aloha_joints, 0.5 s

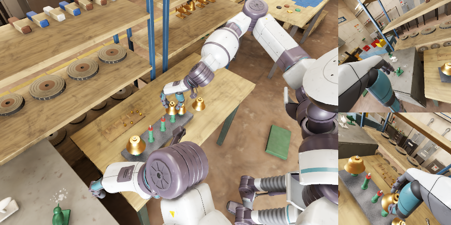R joints 138 49 -113 128 -122 71 -92, 649 -124 207, 0 1 -100, 100 -2 0, 34, tips 21 28 153, 34 82 155, 9 84 154. L joints 107 75 -44 123 75 -102 54, 593 398 437, 0 -1 -100, -97 -24 0, 119, tips 21 14 152, 30 -130 154, 6 -130 154. Torso joints 440. Base. Camera 445 544 992, 20 -61 -77, -94 -34 3
[1.865, 1.310, -0.770, 2.149, 1.311, -1.772, 0.939, 1.00, 0.021, 0.014, 0.152, 0.030, -0.130, 0.154, 0.006, -0.130, 0.154, 2.405, 0.859, -1.967, 2.242, -2.127, 1.242, -1.606, 0.29, 0.021, 0.028, 0.153, 0.034, 0.082, 0.155, 0.009, 0.084, 0.154, 0.440, 0.000, 0.000, 0.000]

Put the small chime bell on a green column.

[1.866, 1.310, -0.770, 2.150, 1.311, -1.774, 0.939, 1.00, 0.021, 0.014, 0.152, 0.030, -0.130, 0.154, 0.006, -0.130, 0.154, 2.323, 0.928, -2.019, 2.246, -2.254, 1.188, -1.613, 0.17, 0.023, 0.046, 0.149, 0.033, 0.073, 0.153, 0.008, 0.075, 0.151, 0.440, 0.000, 0.000, 0.000]
